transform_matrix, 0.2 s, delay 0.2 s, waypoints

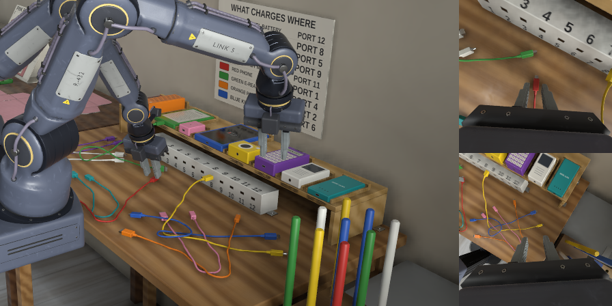R 444 -446 263, 28 20 -94, 57 -82 0, 31. L 491 56 29, 34 15 -93, 38 -92 0, 25. Base. Camera -403 -1260 696, 62 70 -35, 76 -65 5
right matrix: 0.773 0.567 0.284 0.444 0.532 -0.824 0.197 -0.446 0.345 -0.001 -0.938 0.263; gripper: 0.031
left matrix: 0.856 0.385 0.344 0.491 0.357 -0.923 0.145 0.056 0.374 -0.002 -0.928 0.029; gripper: 0.025
base: 0.000 0.000 0.000

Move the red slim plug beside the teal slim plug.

right matrix: 0.779 0.559 0.283 0.444 0.526 -0.829 0.191 -0.447 0.341 0.000 -0.940 0.262
left matrix: 0.852 0.394 0.345 0.497 0.366 -0.919 0.146 0.057 0.375 0.002 -0.927 0.017
